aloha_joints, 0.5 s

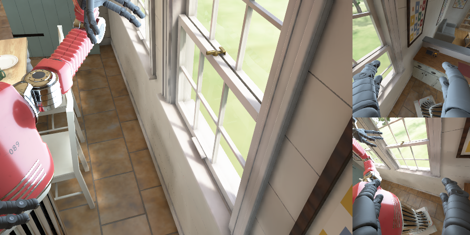R joints 80 39 -17 121 -62 90 -60, 316 -99 1655, 9 86 -51, 91 -28 -31, 126, tips 18 -74 147, 18 74 147, -18 74 147, -18 -74 147. L joints 86 106 -7 125 -53 92 -65, 218 377 1698, 82 -25 -51, -29 -96 2, 126, tips 18 74 147, 18 -74 147, -18 -74 147, -18 74 147. Torso joints 737. Camera 699 -256 2065, -32 68 -66, 89 45 3
[1.504, 1.844, -0.115, 2.179, -0.925, 1.602, -1.127, 1.00, 0.018, 0.074, 0.147, 0.018, -0.074, 0.147, -0.018, -0.074, 0.147, -0.018, 0.074, 0.147, 1.402, 0.680, -0.295, 2.113, -1.085, 1.566, -1.048, 1.00, 0.018, -0.074, 0.147, 0.018, 0.074, 0.147, -0.018, 0.074, 0.147, -0.018, -0.074, 0.147, 0.737]

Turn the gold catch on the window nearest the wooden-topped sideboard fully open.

[1.600, 1.891, -0.263, 2.187, -0.977, 1.602, -1.158, 0.90, 0.018, 0.063, 0.147, 0.018, -0.063, 0.147, -0.018, -0.063, 0.147, -0.018, 0.063, 0.147, 1.403, 0.679, -0.296, 2.115, -1.086, 1.564, -1.045, 1.00, 0.018, -0.074, 0.147, 0.018, 0.074, 0.147, -0.018, 0.074, 0.147, -0.018, -0.074, 0.147, 0.737]
